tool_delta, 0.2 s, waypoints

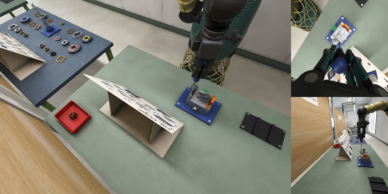R 171 398 352, 0 100 0, -24 0 -97, 30. Base. Camera 674, -7 85 52, 100 8 0

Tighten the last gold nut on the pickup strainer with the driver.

R500500501500499555470 B500500500
